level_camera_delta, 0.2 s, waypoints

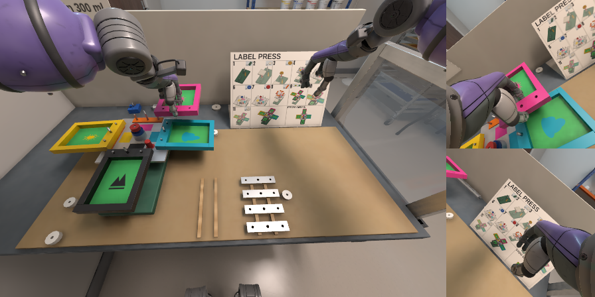R 281 236 454, 0 100 0, -30 0 96, 39, tips 15 20 124, 24 73 125, 6 74 125, -10 40 66. L -144 268 388, 1 100 2, 4 2 -100, 24, tips 15 -28 124, 23 -67 126, 6 -67 126, -10 -42 56. Base. Head -3 50. Camera 465, 0 76 65, 100 0 0

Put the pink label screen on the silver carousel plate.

R500500500500500500501t500499500i500500500m500500500r500500500 L449500521502500500485t503472489i498516495m499515494r500501500
